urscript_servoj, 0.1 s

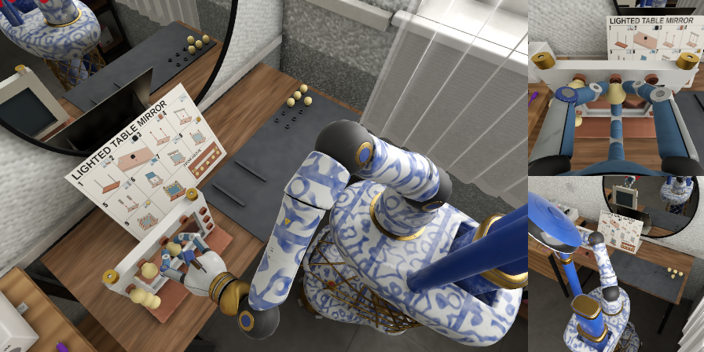R joints -41 46 46 96 -106 87 -115, 444 472 254, 94 0 -34, -17 -87 -47, 25, tips 0 -21 146, 17 9 146, -18 11 146. Torso joints 469. Base. Camera 171 507 905, 30 -41 -86, -80 -60 0
servoj([-0.7079, 0.7958, 0.8089, 1.6701, -1.8532, 1.5263, -2.0001])
rq_move(209)
set_thumb([0.000, -0.021, 0.146])
set_index([0.017, 0.009, 0.146])
set_middle([-0.018, 0.011, 0.146])
set_torso([0.469])
set_base([0.000, 0.000, 0.0000])

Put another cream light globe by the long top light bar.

servoj([-0.7028, 0.7967, 0.8047, 1.6616, -1.8563, 1.5160, -2.0079])
rq_move(237)
set_thumb([0.000, -0.015, 0.143])
set_index([0.008, 0.003, 0.141])
set_middle([-0.010, 0.008, 0.142])
set_base([0.000, 0.000, 0.0001])
